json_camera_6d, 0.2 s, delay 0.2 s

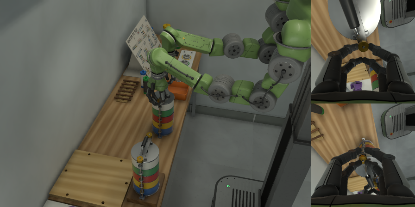R 63 -121 1651, -1 78 62, 85 34 -41, 6, tips 18 -11 147, 18 11 147, -18 11 146, -18 -11 147. L 11 -7 1533, 1 78 63, 85 33 -42, 18, tips 20 17 146, 18 -16 146, -18 -6 142, -18 4 142. Base. Camera 1224, -1 -77 -63
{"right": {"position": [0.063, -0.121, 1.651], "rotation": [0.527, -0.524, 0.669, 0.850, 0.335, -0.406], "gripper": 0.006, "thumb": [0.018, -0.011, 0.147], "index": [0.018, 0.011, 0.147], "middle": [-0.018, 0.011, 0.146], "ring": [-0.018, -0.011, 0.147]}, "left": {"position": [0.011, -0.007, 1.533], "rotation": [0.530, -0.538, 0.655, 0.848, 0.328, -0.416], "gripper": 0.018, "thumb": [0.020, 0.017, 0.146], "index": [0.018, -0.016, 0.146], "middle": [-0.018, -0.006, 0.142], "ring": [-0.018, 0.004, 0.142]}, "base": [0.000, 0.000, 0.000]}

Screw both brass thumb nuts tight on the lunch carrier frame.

{"right": {"position": [0.065, -0.106, 1.663], "rotation": [0.530, -0.542, 0.652, 0.848, 0.327, -0.418], "gripper": 0.006, "thumb": [0.018, -0.011, 0.147], "index": [0.018, 0.011, 0.147], "middle": [-0.018, 0.017, 0.150], "ring": [-0.018, -0.018, 0.150]}, "left": {"position": [0.005, -0.008, 1.536], "rotation": [0.704, -0.457, 0.543, 0.710, 0.442, -0.549], "gripper": 0.003, "thumb": [0.018, -0.004, 0.137], "index": [0.019, 0.013, 0.132], "middle": [-0.018, 0.011, 0.133], "ring": [-0.018, -0.013, 0.133]}, "base": [0.000, 0.000, 0.000]}
